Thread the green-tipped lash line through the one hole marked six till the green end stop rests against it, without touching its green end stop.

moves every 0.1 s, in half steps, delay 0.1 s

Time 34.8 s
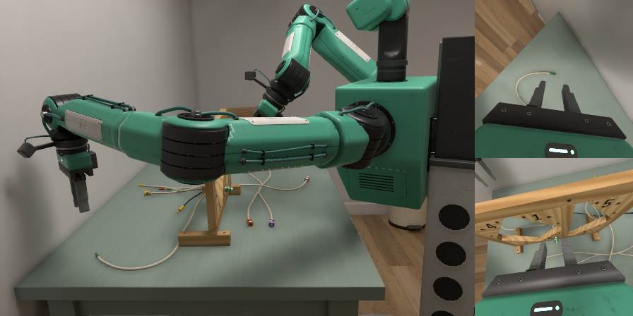C515 R500558514437577506508500600030e560479593 L409577459500600500443500582035e483535403

L500474497
hold
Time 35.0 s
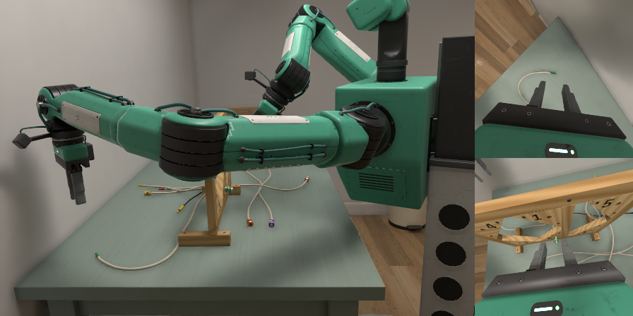C515 R500558514437577506508500600030e560479593 L408574458501600500443500582035e482533404

hold
L503498500
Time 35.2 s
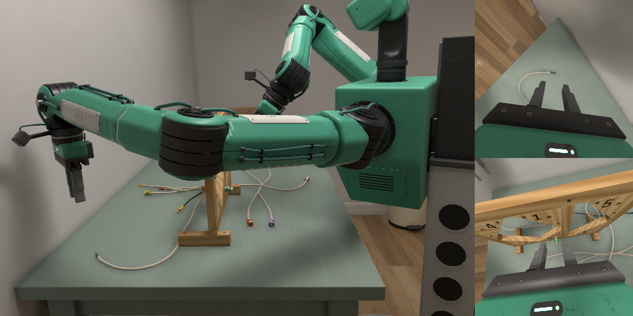C515 R500558514437577506508500600030e560479593 L408573458500600500443500582035e482533404

hold
hold
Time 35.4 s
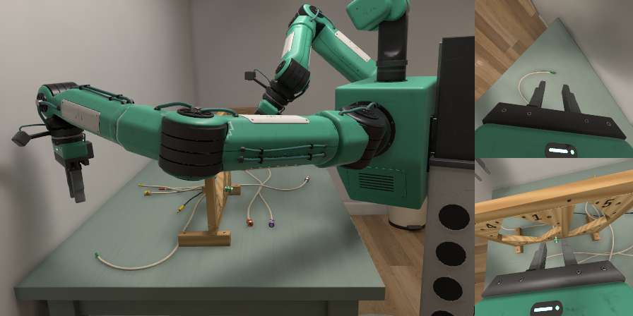C515 R500558514437577506508500600030e560479593 L408573458500600500443500582035e482533404

hold
hold
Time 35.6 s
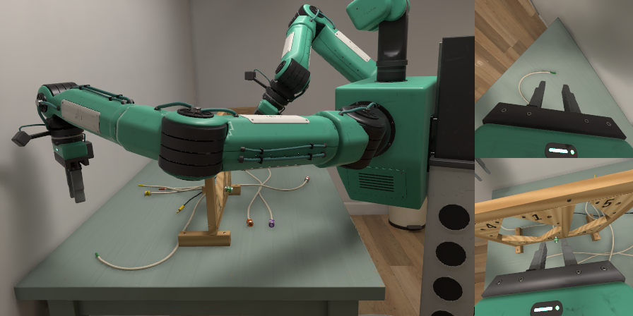C515 R500558514437577506508500600030e560479593 L408573458500600500443500582035e482533404

hold
hold
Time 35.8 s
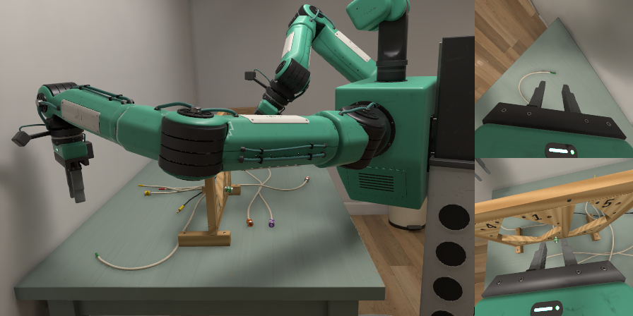C515 R500558514437577506508500600030e560479593 L408573458500600500443500582035e482533404

done
